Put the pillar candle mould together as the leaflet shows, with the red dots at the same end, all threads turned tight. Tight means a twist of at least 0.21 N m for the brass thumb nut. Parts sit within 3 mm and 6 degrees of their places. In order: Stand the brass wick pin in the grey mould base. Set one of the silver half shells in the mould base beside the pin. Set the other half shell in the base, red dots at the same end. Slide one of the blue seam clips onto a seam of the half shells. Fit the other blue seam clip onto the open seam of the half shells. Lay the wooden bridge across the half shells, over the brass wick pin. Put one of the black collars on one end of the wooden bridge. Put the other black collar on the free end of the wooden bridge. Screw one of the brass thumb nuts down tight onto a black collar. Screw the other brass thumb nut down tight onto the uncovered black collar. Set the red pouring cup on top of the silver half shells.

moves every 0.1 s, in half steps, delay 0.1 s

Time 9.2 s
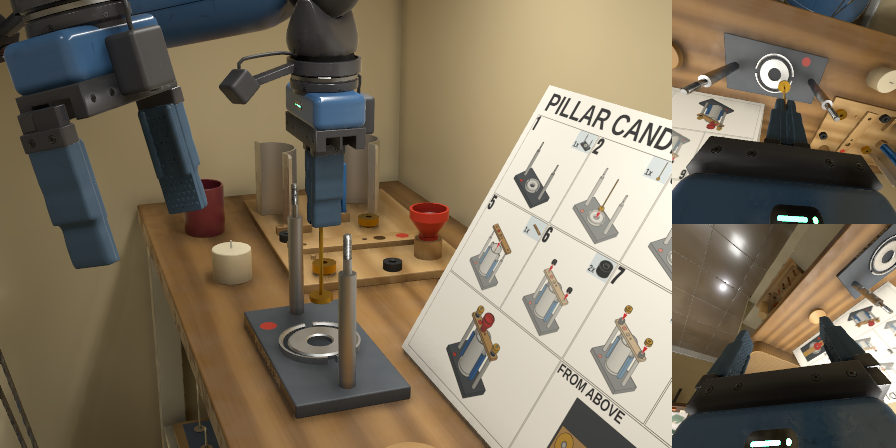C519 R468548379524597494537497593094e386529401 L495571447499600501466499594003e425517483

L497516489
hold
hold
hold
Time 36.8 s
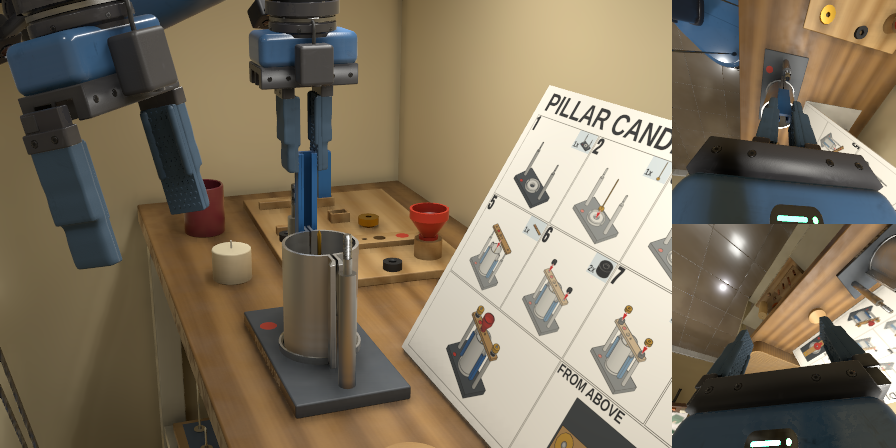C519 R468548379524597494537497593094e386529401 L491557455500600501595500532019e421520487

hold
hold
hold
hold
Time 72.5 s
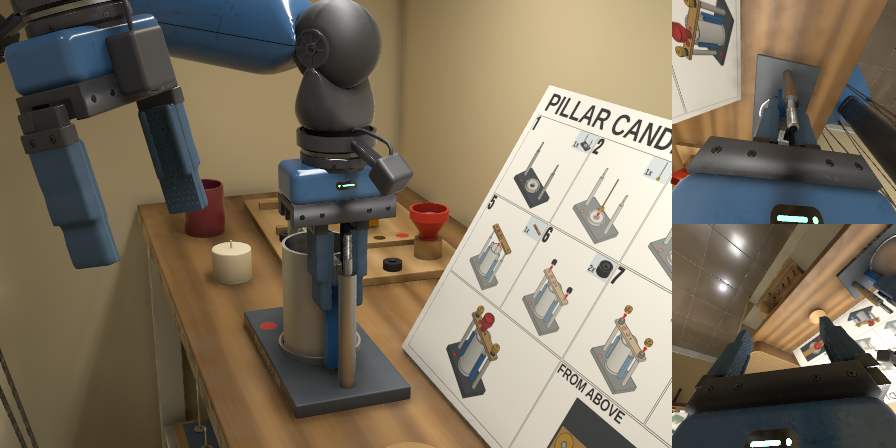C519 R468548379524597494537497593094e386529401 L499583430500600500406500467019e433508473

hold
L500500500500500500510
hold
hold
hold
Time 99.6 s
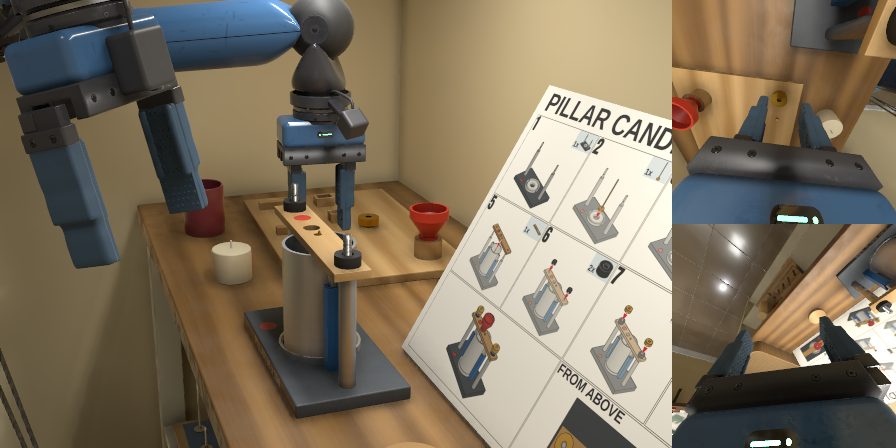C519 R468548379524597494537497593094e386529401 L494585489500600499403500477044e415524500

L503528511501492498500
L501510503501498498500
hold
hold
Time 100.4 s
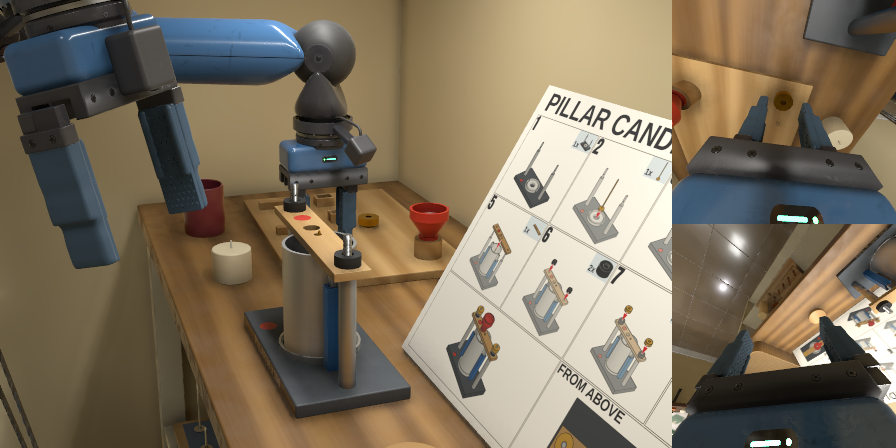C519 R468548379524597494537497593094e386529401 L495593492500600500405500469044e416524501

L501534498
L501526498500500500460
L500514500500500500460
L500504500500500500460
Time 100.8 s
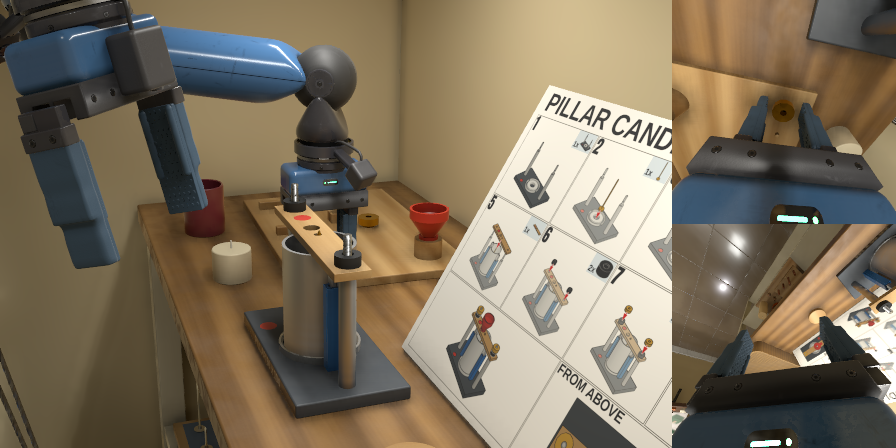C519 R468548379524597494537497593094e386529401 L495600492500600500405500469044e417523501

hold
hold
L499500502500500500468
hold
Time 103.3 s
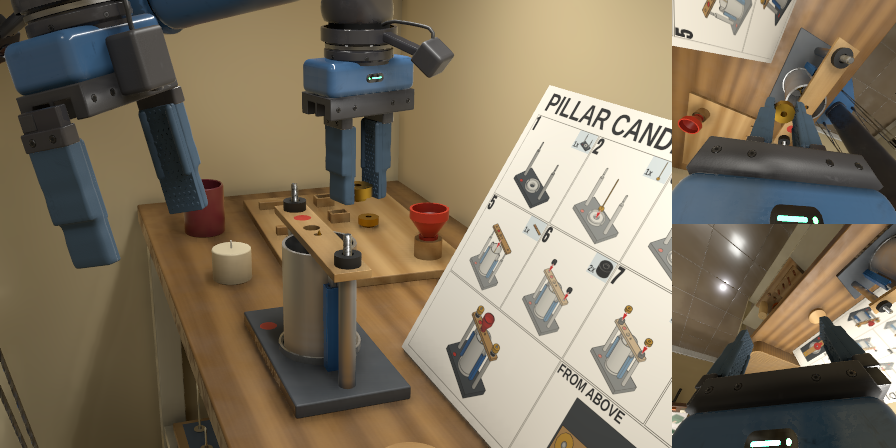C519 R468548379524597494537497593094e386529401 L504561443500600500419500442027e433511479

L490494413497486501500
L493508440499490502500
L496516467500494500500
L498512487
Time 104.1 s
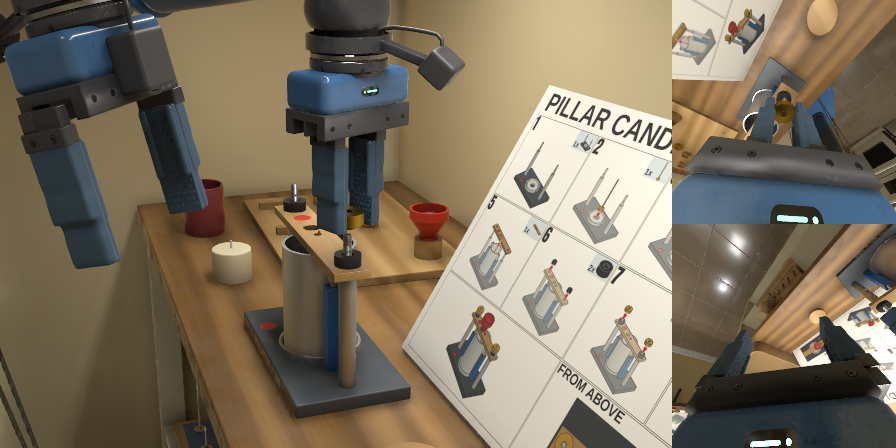C519 R468548379524597494537497593094e386529401 L501561423500600500426500433027e435504469

L500504500
L501512498
L501516498
L500516500
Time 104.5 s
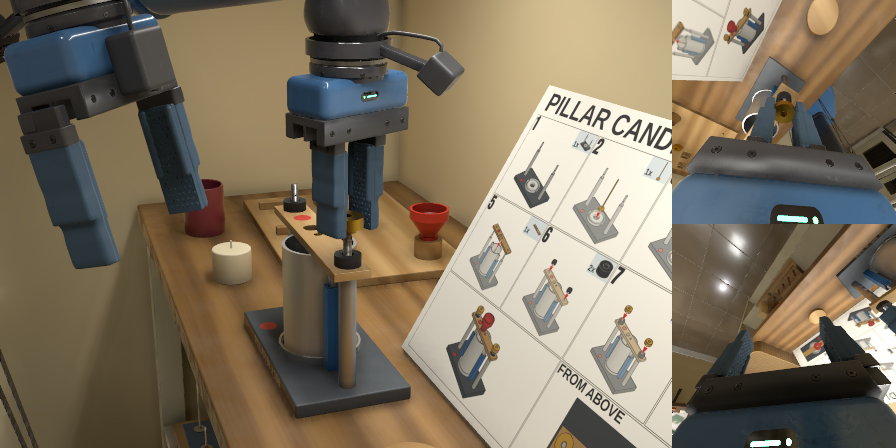C519 R468548379524597494537497593094e386529401 L501563423500600500426500433027e436504469

L499516502
L499516502
L499510502
L499506502
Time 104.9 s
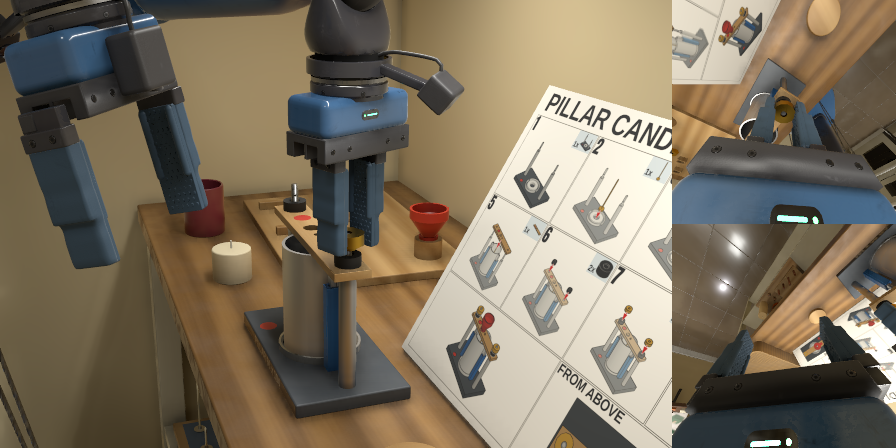C519 R468548379524597494537497593094e386529401 L501566423500600499426499433027e436504469

hold
hold
L499506502501548498500
L499506502501600498500
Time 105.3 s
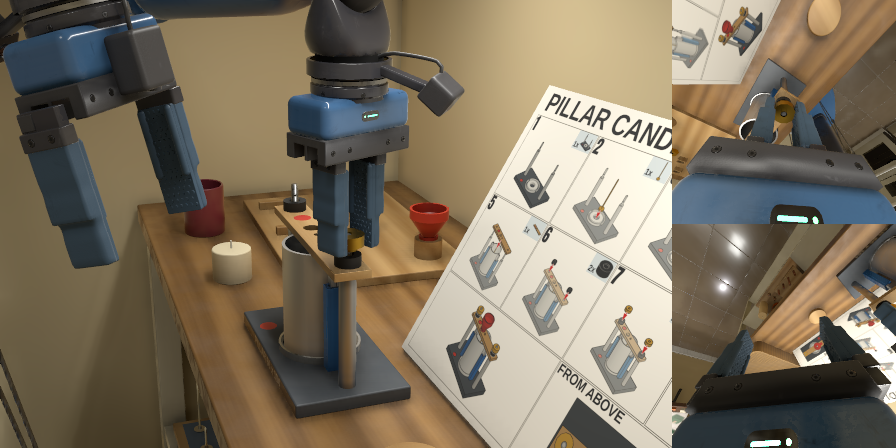C519 R468548379524597494537497593094e386529401 L501566423500600499423500436027e436504468

L499506502500618500500
L499506502500620500500
L499506502501620498500
L499506502501620498500
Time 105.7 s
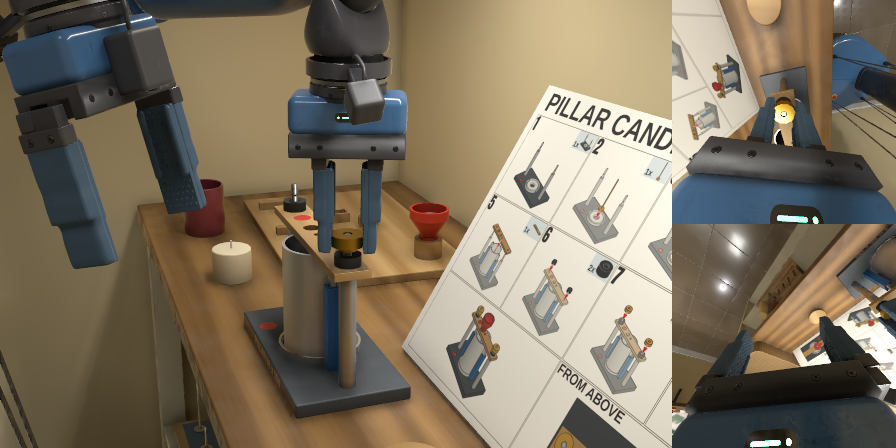C519 R468548379524597494537497593094e386529401 L501566422500600499402500518027e436504468

L499506502500620500500
L499506502500620500500
L499506502501622498500
L500506500500622500500
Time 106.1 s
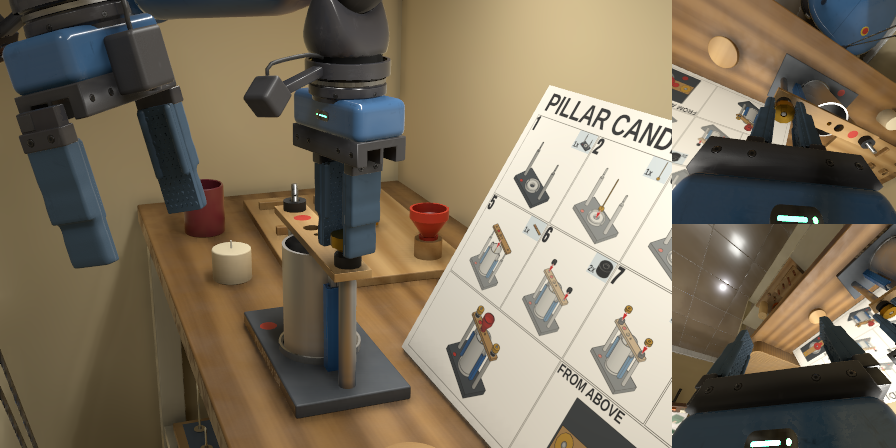C519 R468548379524597494537497593094e386529401 L501566423500600500443500582027e436504468

L500504500500620500500
L500504500500620500500
L500504500500620500500
L500504500500620500500
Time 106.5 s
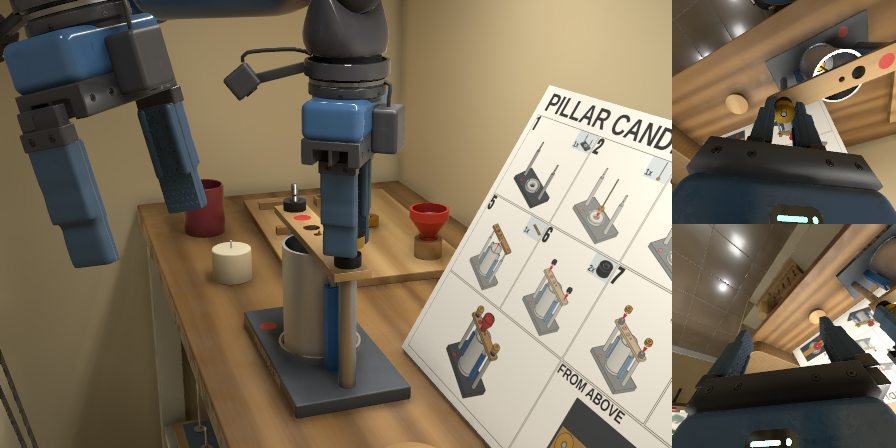C519 R468548379524597494537497593094e386529401 L501566423500600500539500592027e436504468

L500504500500620500500
L500504500500620500500
L500504500500622500500
L500504500500622500500
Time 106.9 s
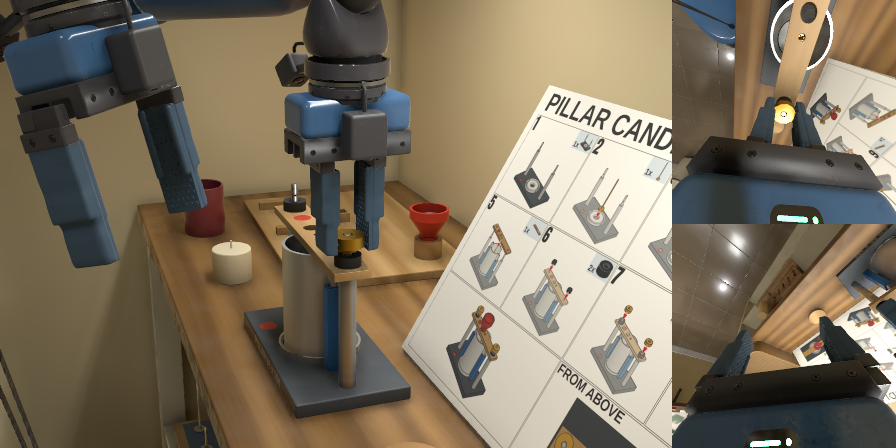C519 R468548379524597494537497593094e386529401 L501566423500600500596500527027e436504468

L500504500500620500500
L498504499500620500500
L498504499500620500500
L498504499500620500500
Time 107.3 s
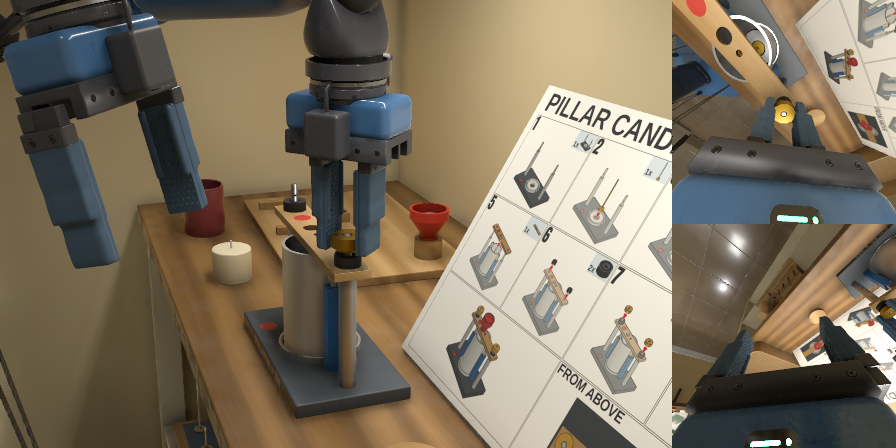C519 R468548379524597494537497593094e386529401 L501566423500600500581500441027e436504469

L498504499500622500500
L498504499500622500513
L498504499500620500500
L497504501500604500500
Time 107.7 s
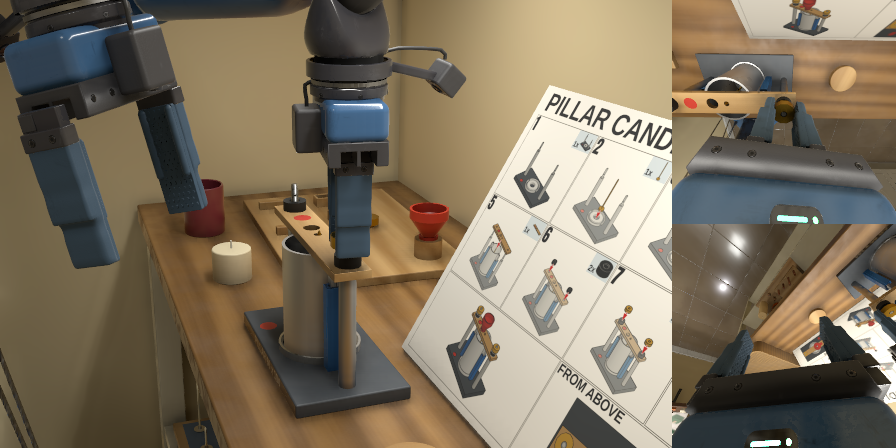C519 R468548379524597494537497593094e386529401 L501566423500600500504500400027e436504468

L497504501500522500500
L499504502500432500500
L500498500500390500500
L500498500500382500500
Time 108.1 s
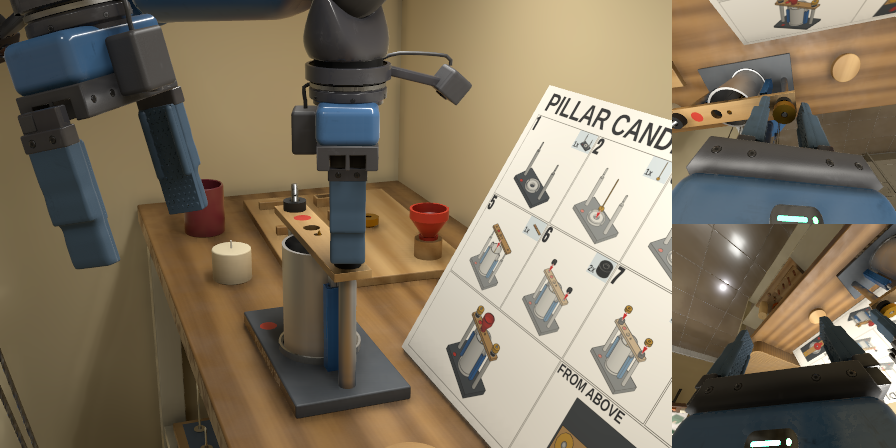C519 R468548379524597494537497593094e386529401 L501567423500600500509500400040e435504469

L498498499500382500500
L497500501500382500500
L499500502500380500500
L500500500500380500500
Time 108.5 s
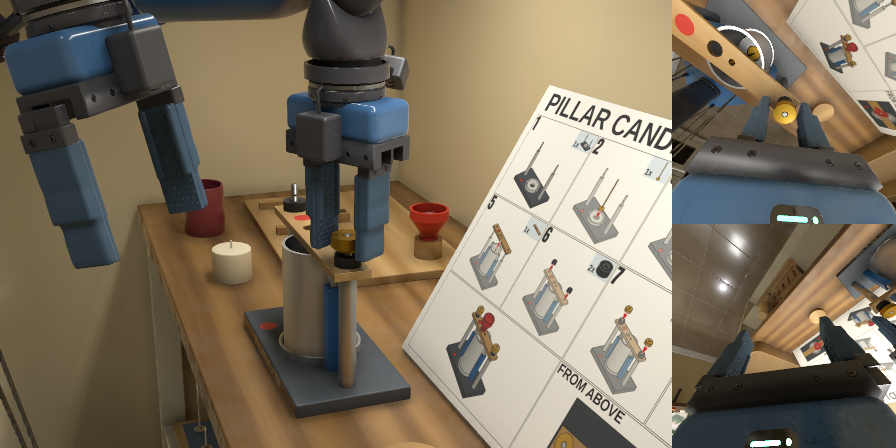C519 R468548379524597494537497593094e386529401 L501567423500600500583500445040e435504469

L500498500500382500500
L498500499500382500500
L498500499500382500500
L500500500500380500500
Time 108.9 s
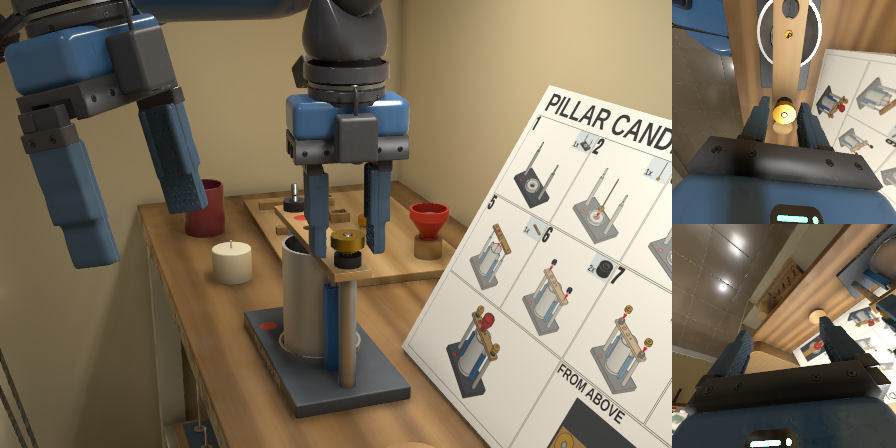C519 R468548379524597494537497593094e386529401 L501567423500600500595500531040e435504469

L500498500500380500500
L500500500500382500500
L500500500500382500500
L500500500500380500500
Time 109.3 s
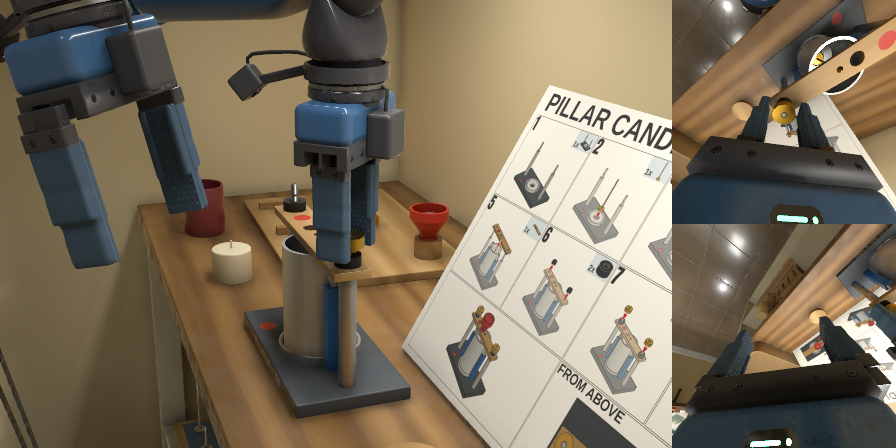C519 R468548379524597494537497593094e386529401 L501567423500600500535500594040e435504468

L500500500500380500500
L500500500500382500500
L500498500500382500500
L500498500498382499500
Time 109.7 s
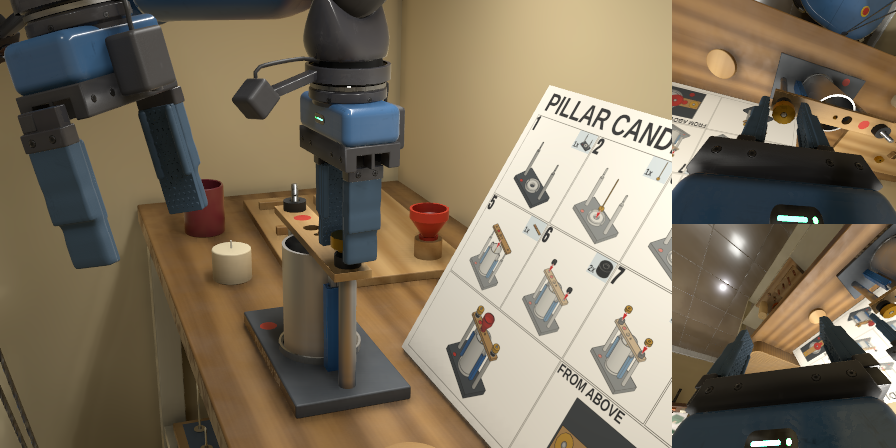C519 R468548379524597494537497593094e386529401 L501567423500600500449499586040e436504468

L500500500498380499500
L500500500500380500500
L500500500500382500500
L498500499500382500481
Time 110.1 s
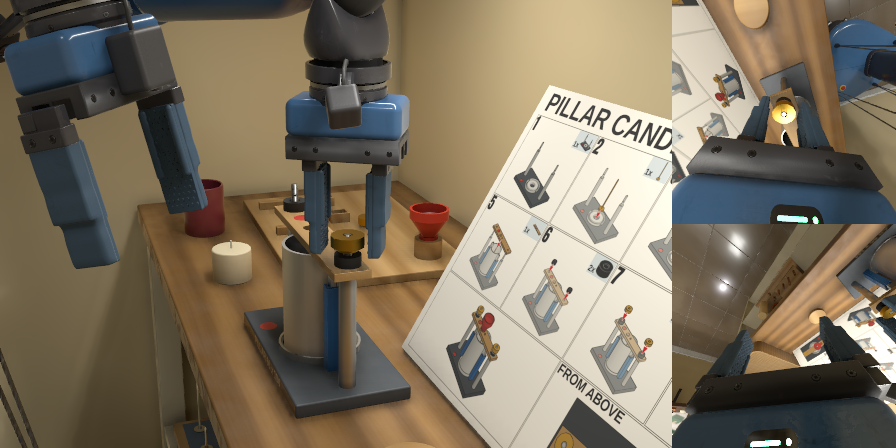C519 R468548379524597494537497593094e386529401 L501567423500600500401500513040e436504468

L498500499500382500500
L500498500500398500500
L500498500500480500500
L499500502500570500500
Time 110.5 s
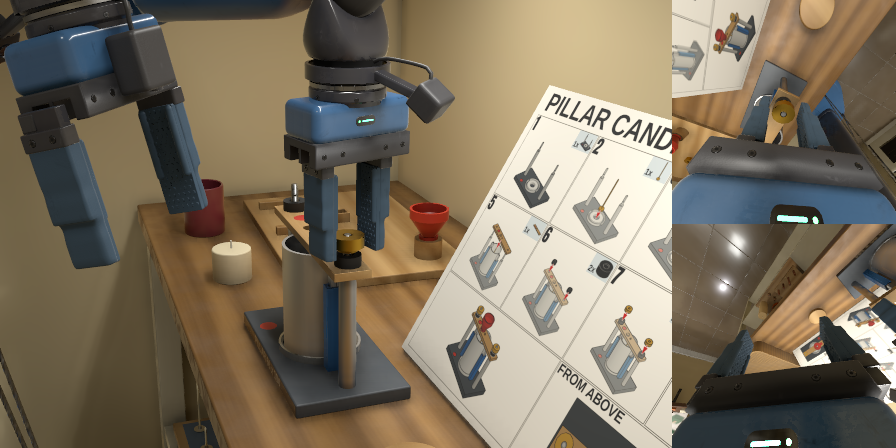C519 R468548379524597494537497593094e386529401 L501567423500600500419500442033e435504468

L498500499500612500500
L498500499500618500500
L498500499500618500493
L500500500500620500504
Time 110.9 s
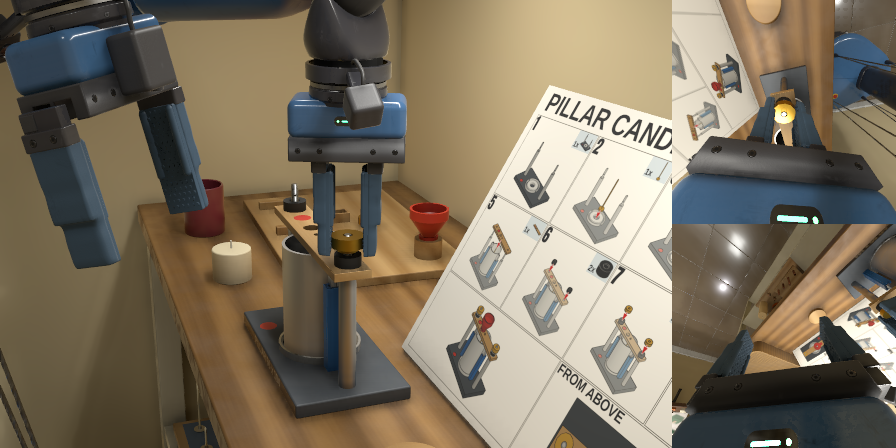C519 R468548379524597494537497593094e386529401 L501567423500600500402500518027e436504468

L500500500500620500500
L500500500500618500500
L498500499500618500500
L498500499500620500500
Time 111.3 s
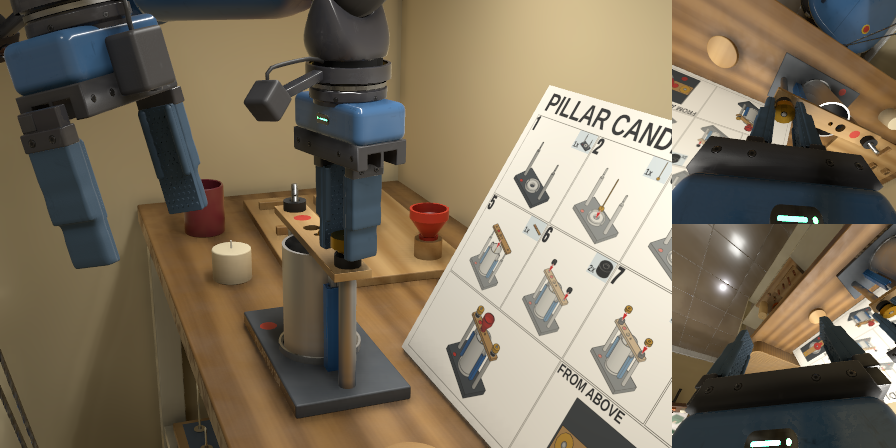C519 R468548379524597494537497593094e386529401 L501567423500600500453500588027e436504468

L498500499500620500500
L497500501500618500500
L497500501500618500500
L499500502500620500500
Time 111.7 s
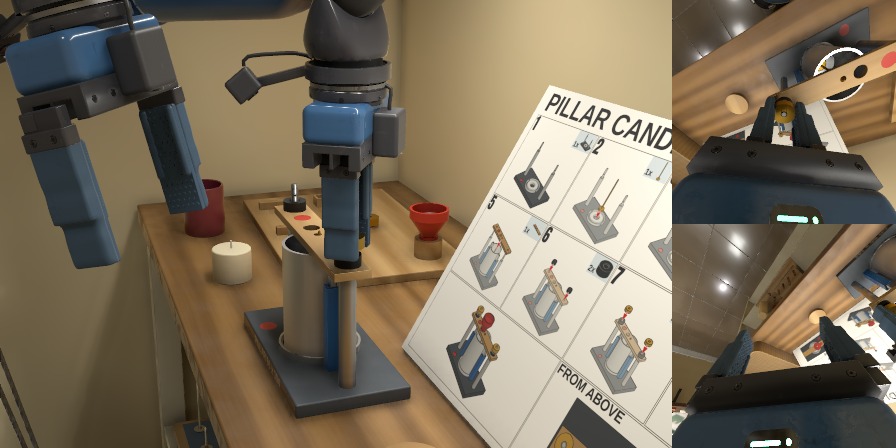C519 R468548379524597494537497593094e386529401 L501567423500600500540500592027e435504468

L499500502500620500500
L500500500500618500500
L498500499500618500500
L498500499500620500500
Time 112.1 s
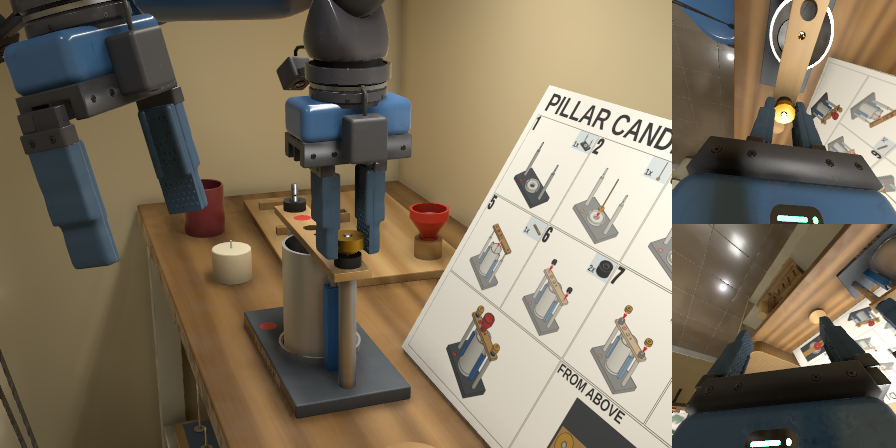C519 R468548379524597494537497593094e386529401 L501567423500600500597500526027e436504468

L500500500500620500500
L499500502500620500500
L499500502500618500500
L500500500500618500500
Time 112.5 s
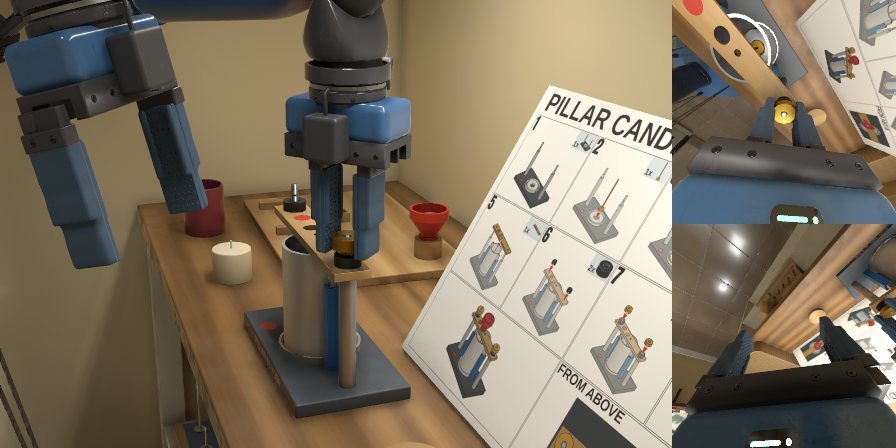C519 R468548379524597494537497593094e386529401 L501567423500600500580500440027e435504469

L500500500500620500500
L500500500500620500513
L500500500500618500500
L500500500500610500500
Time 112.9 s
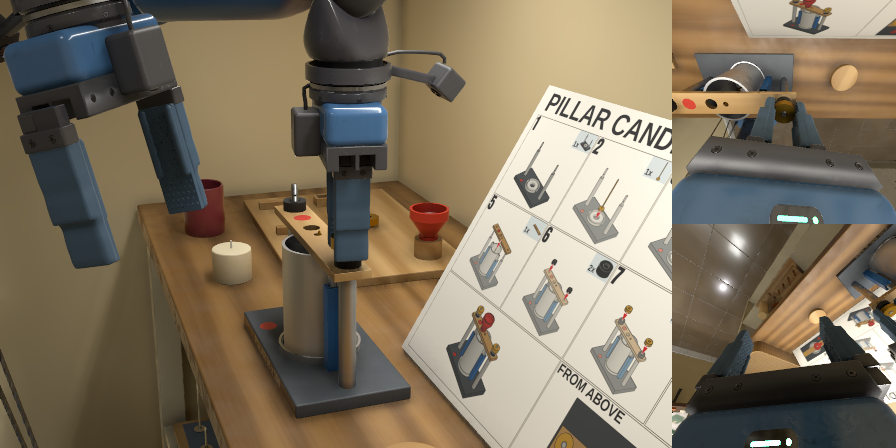C519 R468548379524597494537497593094e386529401 L501567423500600500503500400027e436504468

L500500500500570500500
hold
L500500500500504500500
hold
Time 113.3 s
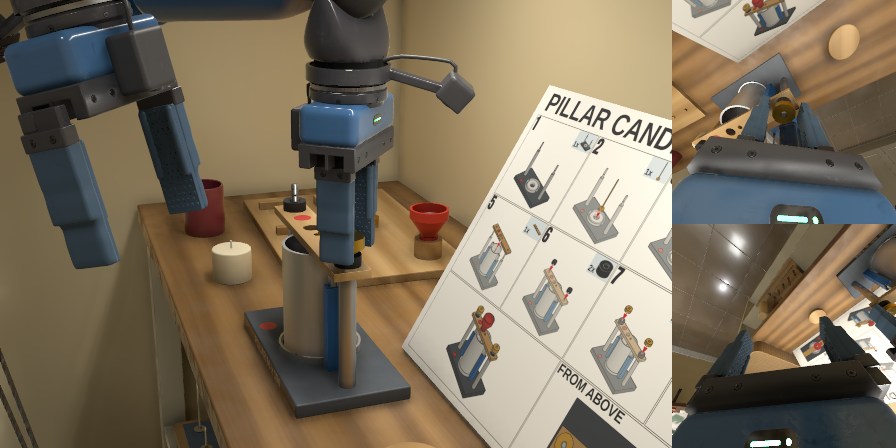C519 R468548379524597494537497593094e386529401 L501567423500600500462500407040e436504468

hold
hold
L498498499500450500500
L497498501500400500500
L499500502500382500500
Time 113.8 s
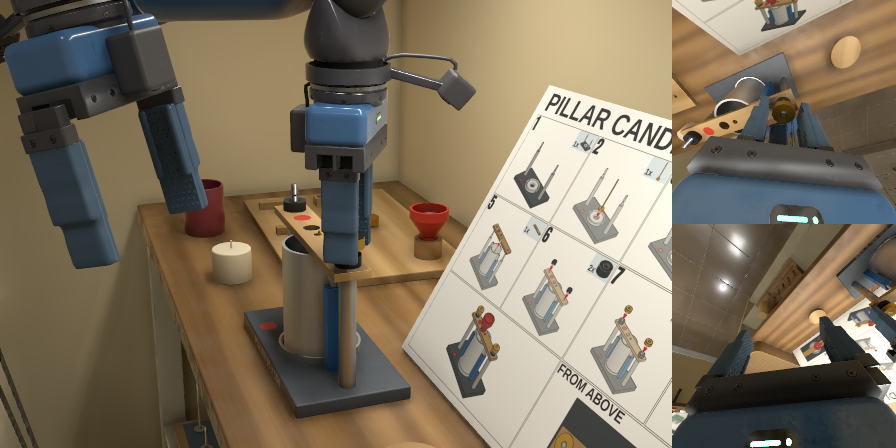C519 R468548379524597494537497593094e386529401 L501567423500600500487500401040e436504468

L500500500500382500500
L500500500500382500500
L500500500500380500500
L500500500500380500500
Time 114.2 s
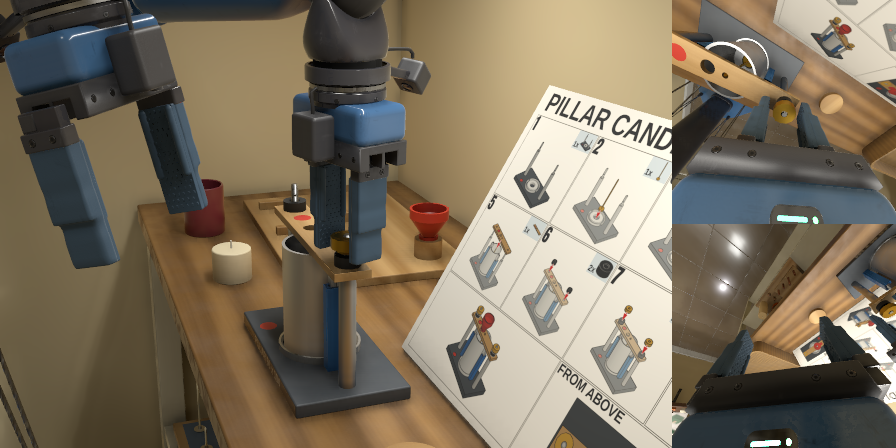C519 R468548379524597494537497593094e386529401 L501567423500600500560500420040e435504469

L500498500500382500500
L500500500500382500500
L500500500502380501500
L500500500500380500500
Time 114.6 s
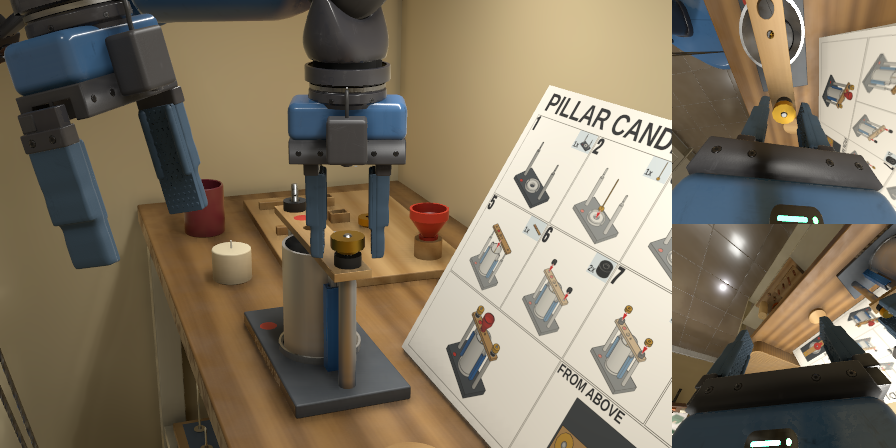C519 R468548379524597494537497593094e386529401 L501568423500600500600500509040e435504469

L500498500500382500500
L497500501500382500500
L499500502500382500500
L500500500500382500500
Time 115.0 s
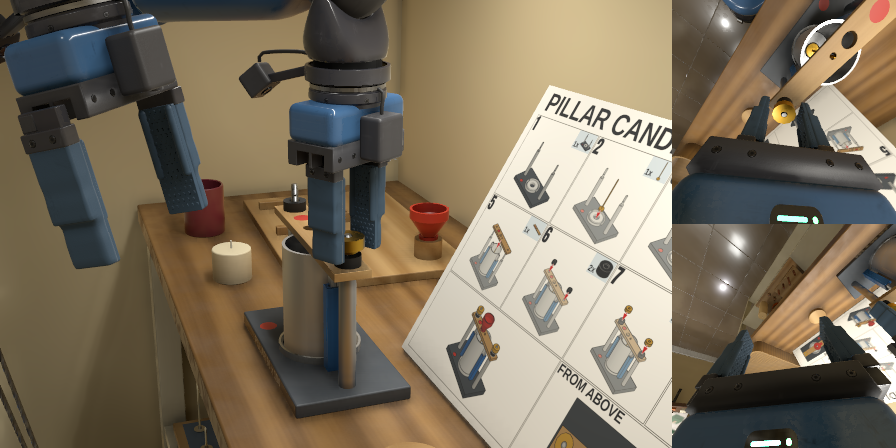C519 R468548379524597494537497593094e386529401 L501567423500600500555500583040e436504468

L500498500500380500500
L498498499500380500500
L500500500500382500500
L500500500500382500500
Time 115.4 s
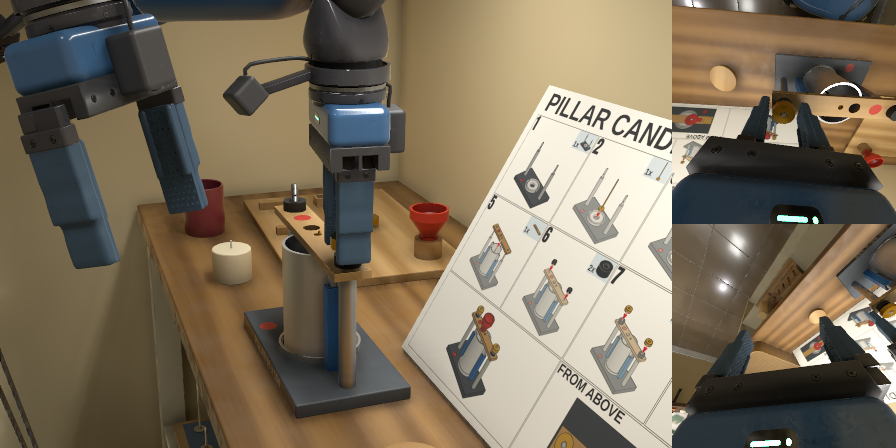C519 R468548379524597494537497593094e386529401 L501567423500600500469500595040e436504468

L500500500500380500500
L500498500498380499500
L500498500498382499500
L499500502500382500500
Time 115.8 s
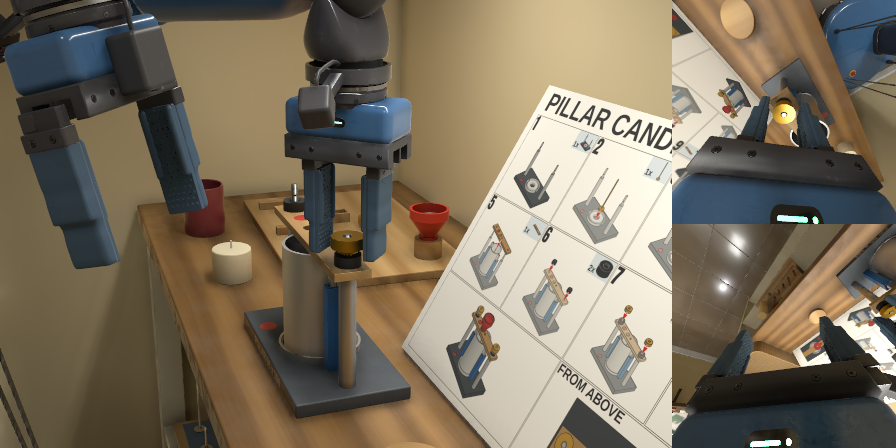C519 R468548379524597494537497593094e386529401 L501567423500600500406500534040e436504468

L500500500500382500481
L500500500500382500500
L500500500500398500500
L498500499500480500500
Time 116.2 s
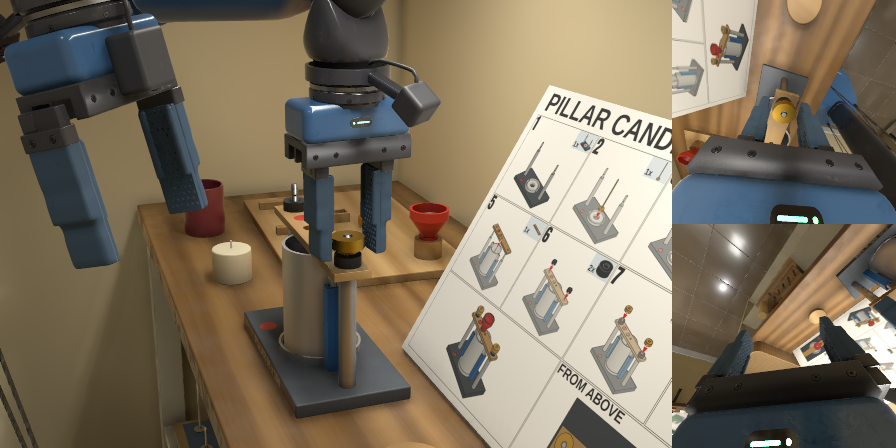C519 R468548379524597494537497593094e386529401 L501567423500600500409500458040e435504469

L498500499500568500500
L500500500500610500500
L500500500500620500500
L498500499500620500493
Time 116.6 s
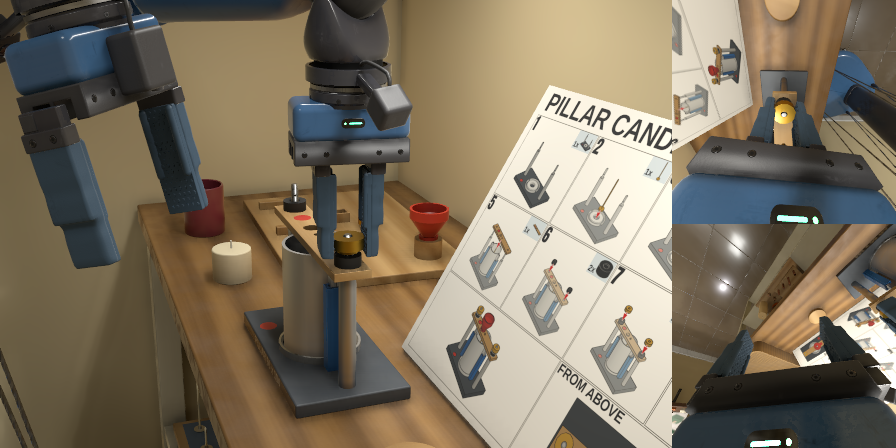C519 R468548379524597494537497593094e386529401 L501567423500600500400500496027e436504469

L498500499500620500504
L498500499500620500500
L498500499500618500500
L498500499500618500500
